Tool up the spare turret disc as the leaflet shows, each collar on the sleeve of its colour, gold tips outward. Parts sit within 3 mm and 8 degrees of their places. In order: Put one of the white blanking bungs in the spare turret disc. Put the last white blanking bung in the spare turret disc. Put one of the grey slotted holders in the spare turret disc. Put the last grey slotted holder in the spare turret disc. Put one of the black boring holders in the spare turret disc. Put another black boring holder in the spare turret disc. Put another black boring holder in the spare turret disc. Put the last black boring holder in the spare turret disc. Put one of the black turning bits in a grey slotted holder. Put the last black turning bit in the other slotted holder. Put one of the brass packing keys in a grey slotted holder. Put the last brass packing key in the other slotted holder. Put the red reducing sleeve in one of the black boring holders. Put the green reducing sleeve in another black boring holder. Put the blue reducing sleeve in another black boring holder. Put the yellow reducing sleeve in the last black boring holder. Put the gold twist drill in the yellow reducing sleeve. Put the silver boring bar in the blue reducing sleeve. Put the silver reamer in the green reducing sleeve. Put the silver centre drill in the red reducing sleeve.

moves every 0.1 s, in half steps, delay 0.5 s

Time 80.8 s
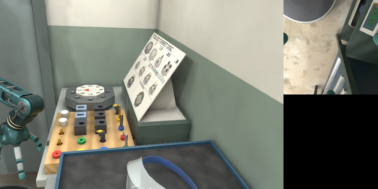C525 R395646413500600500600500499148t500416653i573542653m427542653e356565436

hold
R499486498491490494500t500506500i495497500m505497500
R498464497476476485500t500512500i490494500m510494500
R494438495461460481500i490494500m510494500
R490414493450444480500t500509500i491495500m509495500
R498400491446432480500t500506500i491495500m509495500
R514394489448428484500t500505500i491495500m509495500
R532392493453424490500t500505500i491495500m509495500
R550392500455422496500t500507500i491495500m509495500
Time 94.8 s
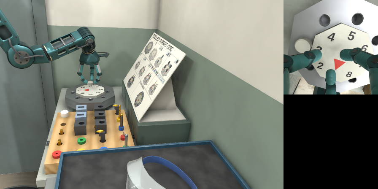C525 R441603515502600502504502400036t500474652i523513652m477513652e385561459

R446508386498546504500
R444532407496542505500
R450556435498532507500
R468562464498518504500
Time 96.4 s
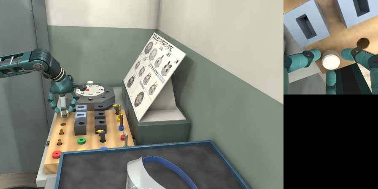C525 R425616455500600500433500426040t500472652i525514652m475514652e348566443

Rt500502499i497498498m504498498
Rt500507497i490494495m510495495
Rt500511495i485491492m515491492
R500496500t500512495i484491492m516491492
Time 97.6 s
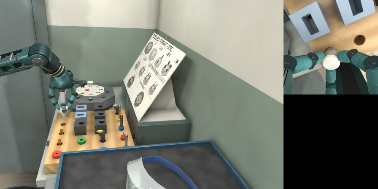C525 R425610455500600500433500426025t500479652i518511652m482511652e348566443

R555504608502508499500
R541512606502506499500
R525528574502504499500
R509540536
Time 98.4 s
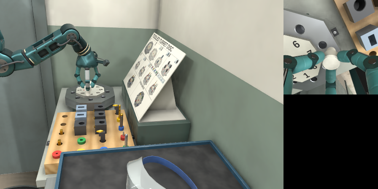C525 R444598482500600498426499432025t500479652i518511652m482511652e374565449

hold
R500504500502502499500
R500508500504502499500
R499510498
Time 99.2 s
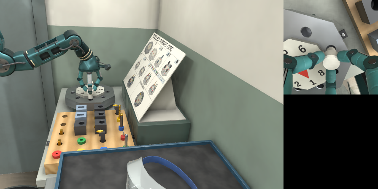C525 R446604487501600500425501434025t500479652i518511652m482511652e374565450

R500510500
R500510500
R500510500
R500512500
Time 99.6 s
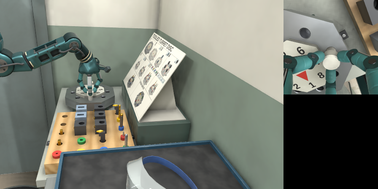C525 R446606487501600501425501434025t500479652i518511652m482511652e373565449

R500512500
R500510500
R500508500
R500506500
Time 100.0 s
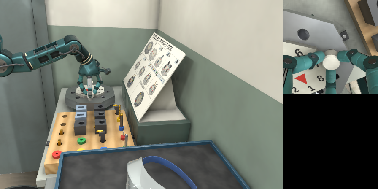C525 R446608487501600501425501434025t500479652i518511652m482511652e373565449

hold
hold
R500502500500498500500t500506498i492496497m508496497
Rt500501500i499500500m501500500
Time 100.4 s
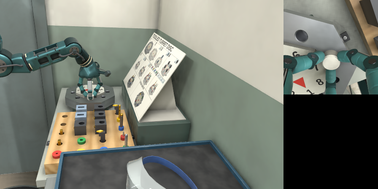C525 R446611487501600501425501434025t500479652i518511652m482511652e372565449

Rt500499500i501500500m499500500
R500498500t500498500i501501500m498501500
R500482500t500498500i502501500m498501500
R499464496500496500500t500497500i502501500m498501500
R499464466492476503500t500491500i507504500m493504500
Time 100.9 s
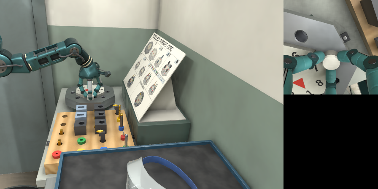C525 R446611487501600501426501433025t500479652i518511652m482510652e372565449

R498474430486454508500t500486500i512507500m488507500
R495486412489436508500i510506500
R492496409495426506500i507504500
R492502419502422503500
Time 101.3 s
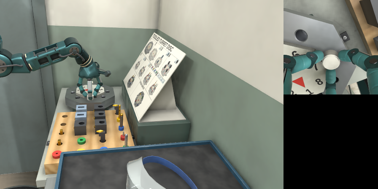C525 R446611487500600501426501433030t500477652i520512652m480512652e373565449

R491504434508424501500
R492520459510446500500
R495536479507470500500
R496542491503486500500
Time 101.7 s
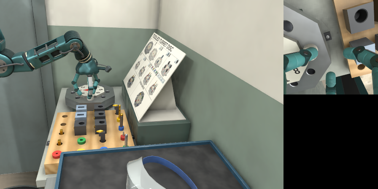C525 R445604477498600495444494417049t500467652i528516652m472516652e376565447

R499538498
R500522500
hold
hold
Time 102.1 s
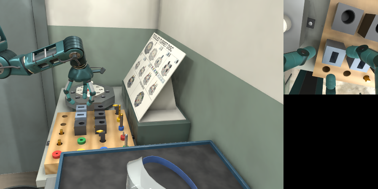C525 R443605461500600497496497400058t500463652i533519652m467519652e378564443

hold
Rt500505500i495497500m504497500
Rt500511500i490494500m509495500
Rt500512500i490494500m510494500
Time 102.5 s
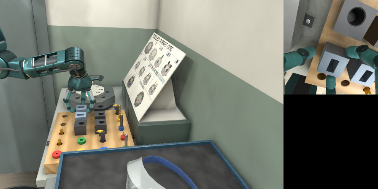C525 R442613459500600500506500400059t500462652i533519652m467519652e378564443

Rt500501499i496498498m502499499
Rt500507496i485492493m513493494
Rt500517491i472484484m526485485
Rt500526486i463478475m536479476
Rt500522488i463479476m535480477
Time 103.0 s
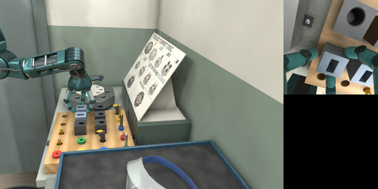C525 R442613459500600499505499400048t500469652i529517653m472516652e378564443

Rt500520489i464479477
Ri465480478
R499486498t500519491
R500466500
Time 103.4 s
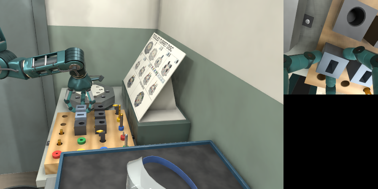C525 R442613459500600499505499400040t500476649i527516652m474515651e378564443

R500448500
R500440500
R508432501502502496500
R525426507503504490500
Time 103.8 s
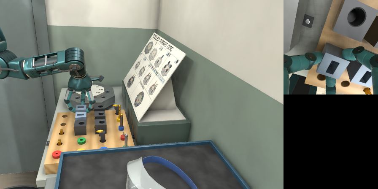C525 R442613459500600499505499400039t500478649i526515651m474515651e378564443

R547422513501498477500i464481478m536480477
R568420514495488464500i464481478m536480477
R572430516486472454500i464481478m536481477
R560448518475456446500i464482478m536481477
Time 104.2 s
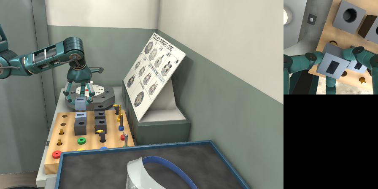C525 R442603459500600500505500400038t500478649i526515651m474515651e379564443

R540468517466444448500i464482478m536481477
R523484518462440451500i464482478m536481477
R517494523461436457500i464482478m536481477
R513498528458432464500i464482478m536481477
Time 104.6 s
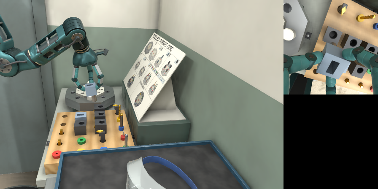C525 R455586461521598498510496401038t500478649i526515651m474515651e386562443

R515498534456430468500i464483478m536481477
R517500543457430469500i464483478m536481477
R521500552457430472500i464483478m536481477
R520498557456428478500i464483478m537481477
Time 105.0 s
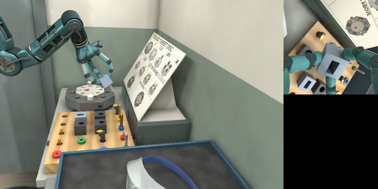C525 R464581465558581491542462418038t500478649i526515651m474515651e384563447

R519496563455428483500t500518491i464483478m537481477
R520496567453428487500i464483478m537481477
R520496570453428490500i463483478m537481477
R519494573454426494500i463484478m537482477
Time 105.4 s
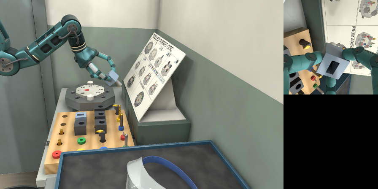C525 R469581473577564504561429464038t500478649i526515651m474515651e380564449

R518494574453428500500i463484478m537482476
R516494575451430504500i463484478m537482476
R511494572450430507500i463484478m537482476
R506494565450432512500i463484478m537482476
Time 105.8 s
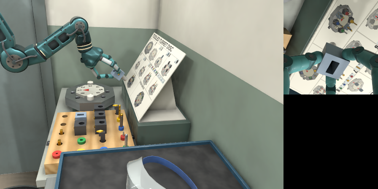C525 R474581488576561524556421524038t500478649i526515651m474515651e385562454

R494502552448436521500i463484478m537482476
R478512541447440529500i463484478m537482476
R460530520449450535500i463484478m537482476
R443552497454462539500i463484478m537482476
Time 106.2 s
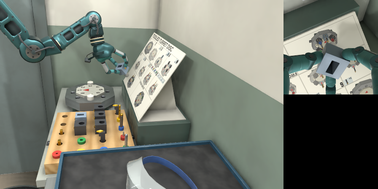C525 R478581502560572536534437570038t500478649i526515651m474515651e396555464

R441562484465478533500i463484477m537482475
R457554482478492521500t500517491i463485477m538482475
R478536487490500510500i463485477m538482475
R491514494i463485477m538482475
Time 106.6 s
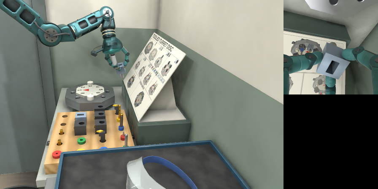C525 R476583514529592527499473596038t500478649i526515651m474515651e407542478

Ri463485478m538482475
Ri463485478m538482475
Rt500517492i462485478m538482475
R499498498500502500500i462485478m538482475
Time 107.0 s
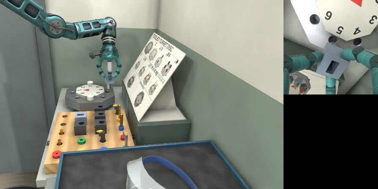C525 R464597512501600503484497599038t500478649i526515651m474515651e410535485

R496502498500506500500i462485478m538482475
R496504498500508500500i462485478m538482475
R499504498i462485478m538482475
R500504500i462485478m538482475
R500506500i462485478m539482474
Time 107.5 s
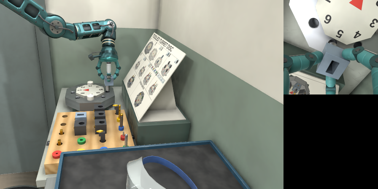C525 R463598512500600502485498599038t500478649i526515651m474515651e410535485

R500506500i462485478m539482474
R500506500t500516492i462485478m539482474
R499506498i462485478m539482474
R500506500i462486478m539482474
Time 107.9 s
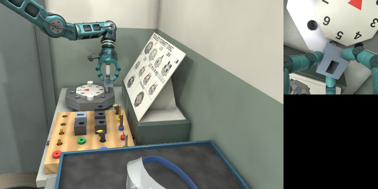C525 R463600511500600502488498599038t500478649i526515651m474515651e410534486

R500508500i462486477m539482474
R500506500i462486478m539482474
R499506498i462486477m539482473
R500506500i462486477m539482474
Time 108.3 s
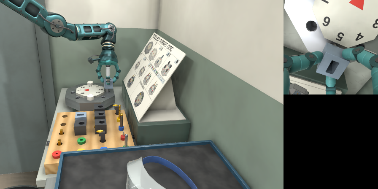C525 R463602511500600502488498599038t500478649i526515651m474515651e410534486

R497508500i462486477m539482474
R497506500i462486477m539482474
R499506498i462486477m539482474
R500506500i462486477m538482474
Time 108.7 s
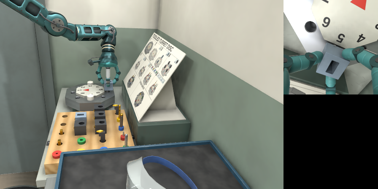C525 R463604511500600502488498599038t500477649i526515651m474515651e411533486

R500504500i462486477m539482474
R500500500i462486477m539482474
Rt500515493i462486478m539482474
Ri461486478m539482474
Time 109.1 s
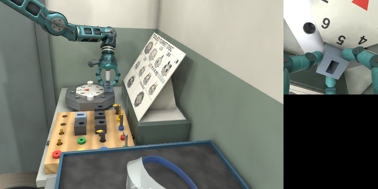C525 R463607511500600502488498599038t500477649i526515651m474515651e411533487

Ri461486478m539482474
R500500500t500508497i479492492m522490490
Rt500501500i499500500m501500500
R499500498500498500500t500499500i501500500m499500500
Rt500498500i501500500m499501500
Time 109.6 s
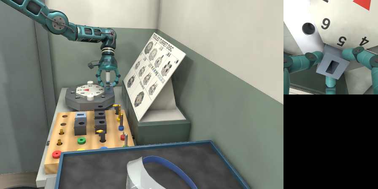C525 R463608511500600502488498599038t500477649i526515651m474515651e412531487

Rt500498500i501500500m499500500
Rt500497500i501501500m499501500
R500488500t500492501i505503500m496502500
R503464500502498499500t500490502i506503500m495503500
